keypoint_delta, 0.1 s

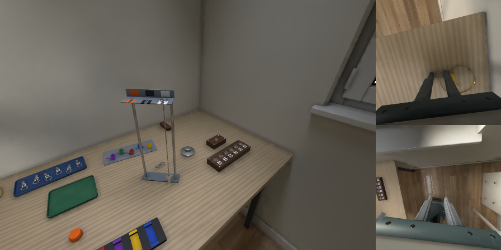R 617 70 163, 0 100 0, 43 0 -90, 37. L -773 551 333, 0 100 0, -57 0 82, 33. Base. Camera 563, 0 50 87, 100 0 0

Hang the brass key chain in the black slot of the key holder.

R500500500500500500500500500 L501500500508501487490501513 B500500500
